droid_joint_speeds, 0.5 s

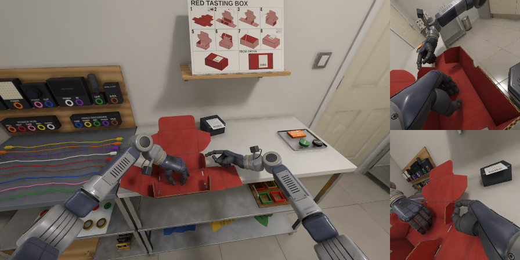R joints 52 45 -62 67 103 -61 -5, 569 -148 865, -16 87 -47, 98 20 3, 0, tips 32 78 94, 29 109 121, 6 40 64, -10 38 58, -22 38 54. L joints 18 60 -61 63 83 -80 -54, 529 13 836, -8 -1 -100, -2 100 -1, 16, tips 15 -32 123, 21 -63 125, 4 -63 124, -12 -66 122, -28 -68 109. Torso joints 519. Base. Head -7 36. Camera 119 -12 1397, 81 -10 -58, -12 -99 0

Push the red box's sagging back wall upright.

[-0.20, 0.00, 0.18, -0.29, 0.20, -0.02, -0.48, 1.00, 0.000, 0.000, 0.000, 0.000, 0.000, 0.000, 0.000, 0.000, 0.000, 0.000, 0.000, 0.000, 0.000, 0.000, 0.000, 0.00, 0.00, 0.00, 0.00, 0.00, 0.00, 0.00, 0.78, 0.000, 0.000, 0.000, 0.000, 0.000, 0.000, 0.000, 0.000, 0.000, 0.000, 0.000, 0.000, 0.000, 0.000, 0.000, 0.000, 0.000, 0.000, 0.000, 0.00, 0.00]
